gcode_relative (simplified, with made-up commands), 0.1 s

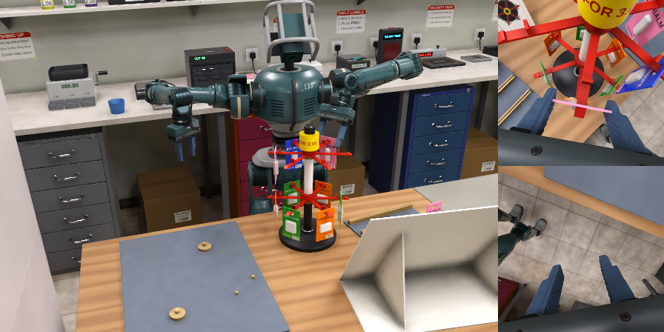R 379 -422 248, -1 1 -100, 70 -72 -1, 46. L 484 54 306, 38 -35 -86, -69 -73 -1, 62. Base. Camera 1918 -321 907, -90 7 -42, 9 100 -3

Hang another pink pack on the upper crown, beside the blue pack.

T2 G91 G1 X1.0 Y-3.2 Z-2.9 A-0.2 B-0.2 C0.7 S59.6
